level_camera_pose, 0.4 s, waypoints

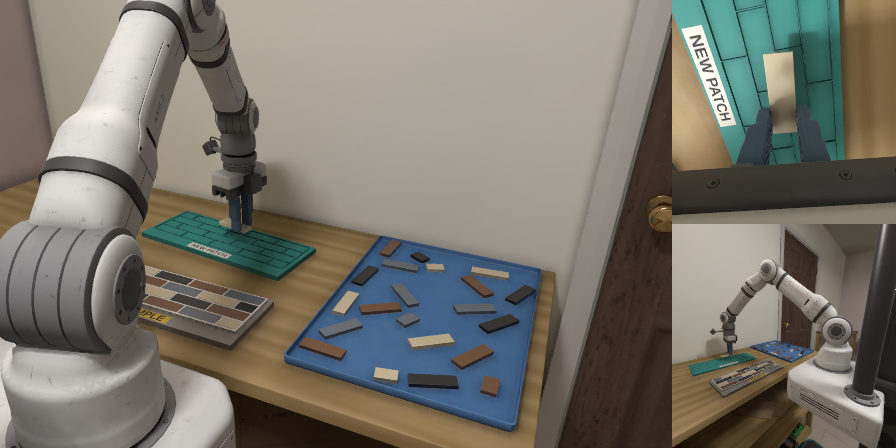R -178 493 1061, 1 100 0, 56 0 83, 21. Base. Camera 549, 2 42 91, 100 -4 0
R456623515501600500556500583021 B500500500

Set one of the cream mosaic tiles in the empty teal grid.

R441625533501600500551499586000
